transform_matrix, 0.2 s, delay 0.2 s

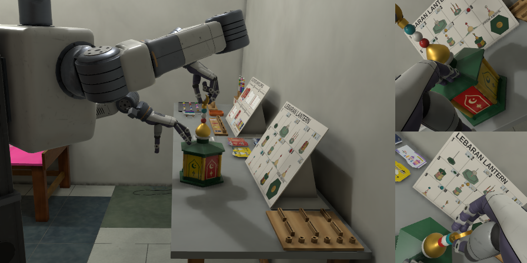R 604 -73 286, 1 0 -100, 75 -66 1, 12, tips 9 32 125, 23 56 125, 7 63 126, -10 41 61, -22 40 55. L 519 -8 120, 21 -22 -95, -65 70 -30, 96, tips 15 12 123, 21 -106 124, 4 -106 125, -13 -107 122, -28 -104 102. Base. Camera -420 -868 528, 75 60 -27, 63 -77 4
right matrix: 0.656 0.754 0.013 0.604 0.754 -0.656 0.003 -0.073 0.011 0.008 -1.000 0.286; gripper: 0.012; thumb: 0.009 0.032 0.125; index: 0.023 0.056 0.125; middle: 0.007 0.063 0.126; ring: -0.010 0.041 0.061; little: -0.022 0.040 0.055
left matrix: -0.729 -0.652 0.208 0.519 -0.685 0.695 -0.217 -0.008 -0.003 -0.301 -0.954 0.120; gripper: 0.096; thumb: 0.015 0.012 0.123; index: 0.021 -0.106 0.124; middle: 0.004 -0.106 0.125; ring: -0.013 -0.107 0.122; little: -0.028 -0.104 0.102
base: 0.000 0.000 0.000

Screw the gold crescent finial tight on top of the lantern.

right matrix: 0.572 0.820 0.012 0.606 0.820 -0.572 0.005 -0.073 0.012 0.007 -1.000 0.285; gripper: 0.011; thumb: 0.013 0.033 0.124; index: 0.023 0.059 0.125; middle: 0.007 0.061 0.126; ring: -0.010 0.041 0.062; little: -0.022 0.040 0.057
left matrix: -0.728 -0.662 0.175 0.519 -0.685 0.702 -0.193 -0.007 0.005 -0.260 -0.965 0.109; gripper: 0.088; middle: 0.004 -0.095 0.128
